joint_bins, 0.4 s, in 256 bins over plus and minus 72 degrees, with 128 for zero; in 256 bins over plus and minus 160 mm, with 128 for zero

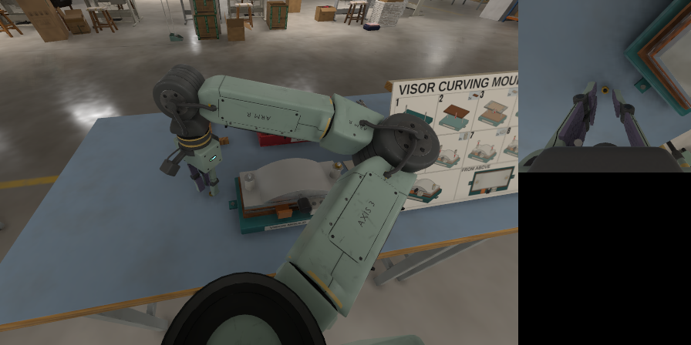R joints 57 102 -68 128 -67 99 -59, 566 58 887, 0 1 -100, -72 -69 0, 26. Torso joints 558. Base. Head -10 48. Camera 234 -14 1286, 66 -12 -74, -17 -98 0

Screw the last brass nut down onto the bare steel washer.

130 130 125 130 127 124 146 47 128 128 128 128 128 128
